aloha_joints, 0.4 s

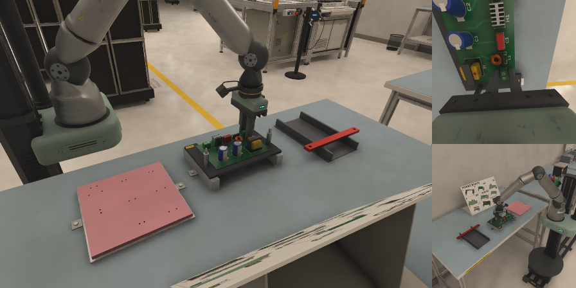R joints 28 36 -16 100 13 46 -49, 451 -336 59, 0 0 -100, 0 100 0, 21. Torso joints 519. Base. Camera 31 -851 460, 43 70 -56, 86 -51 2
[0.481, 0.625, -0.272, 1.745, 0.219, 0.799, -0.856, 0.19, 0.519, 0.000, 0.000, 0.000]

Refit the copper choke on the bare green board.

[0.476, 0.615, -0.277, 1.743, 0.213, 0.810, -0.851, 0.23, 0.519, 0.000, 0.000, 0.000]
